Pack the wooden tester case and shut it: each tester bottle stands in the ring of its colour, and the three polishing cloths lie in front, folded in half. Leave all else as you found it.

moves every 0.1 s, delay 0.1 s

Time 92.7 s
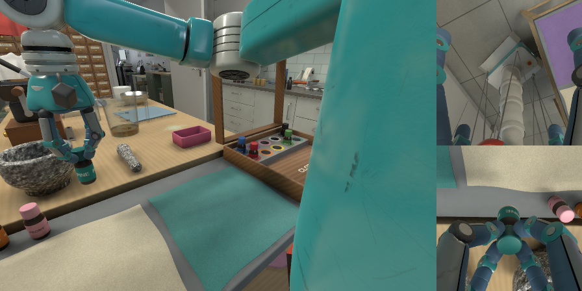C524 R444540328499600500400499508017t500485623i515500623m500515624r485500623e514499354 L405499188500600500414500551126t500573623i573500623m500427623r427500623e415451116 E440524

R546497516e545486517
R544497518
R543498522
R541499525
R540499527
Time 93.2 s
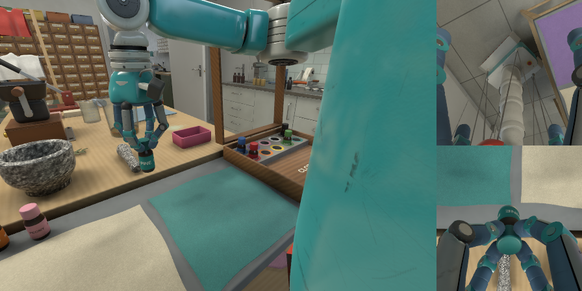C524 R468539338500600500400500508017t500485623i515500623m500515624r485500623e540492361 L405499188500600500414500551126t500573623i573500623m500427623r427500623e415451116 E440524

R539498527
R539498527
R539499528e543480494
R539499528e541476492
R540499527e537467489
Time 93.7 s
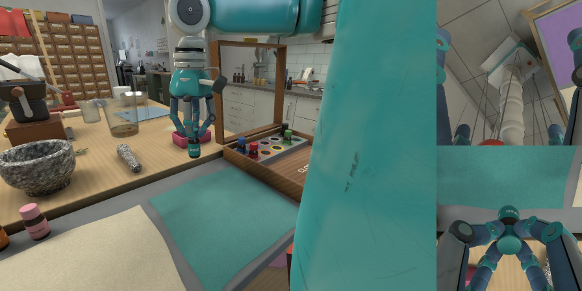C524 R487539352500600500400500508017t500485623i515500623m500515624r485500623e560483360 L405500188500600500414500551126t500573623i573500623m500427623r427500623e415451116 E440524

R540499527
R539498527
R539498527
R540499528
R540499528
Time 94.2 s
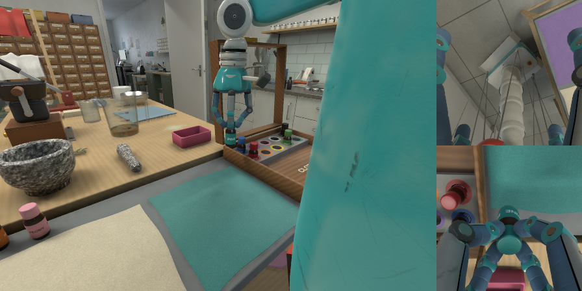C524 R509539367500600500400500508017t500485623i515500623m500515624r485500623e576462352 L405499188500600500414500551126t500573623i573500623m500427623r427500623e415451116 E440524

R539499527
R539499527
R540499528
R540499529501500499500
R539499529
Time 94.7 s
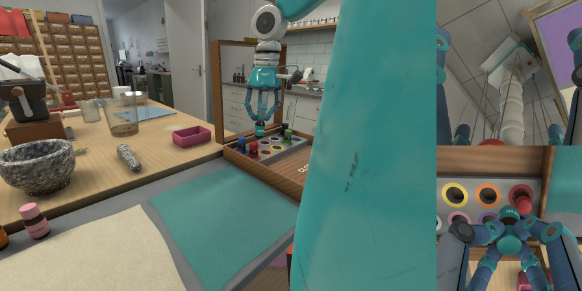C524 R530539383500600500400500508017t500485623i515500623m500515624r485500623e578446345 L405499188500600500414500551126t500573623i573500623m500427623r427500623e415451116 E440524

R538499529
R538499529
R539500529
R539500529
R538500529
